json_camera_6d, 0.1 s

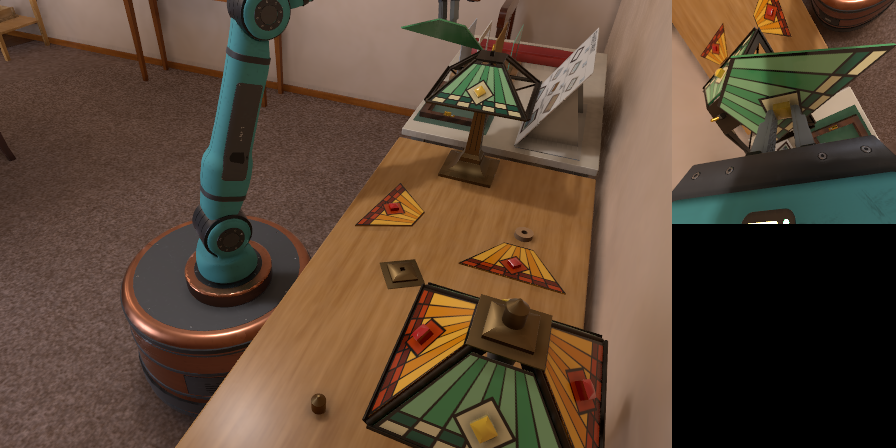R 299 -526 1362, 2 96 29, -69 -20 70, 21. Base. Camera 809, 1 -78 -62
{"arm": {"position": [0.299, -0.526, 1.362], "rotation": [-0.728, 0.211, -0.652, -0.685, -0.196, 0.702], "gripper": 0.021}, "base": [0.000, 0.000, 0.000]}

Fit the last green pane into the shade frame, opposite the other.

{"arm": {"position": [0.366, -0.509, 1.384], "rotation": [-0.806, 0.153, -0.572, -0.590, -0.144, 0.794], "gripper": 0.000}, "base": [0.000, 0.000, 0.000]}
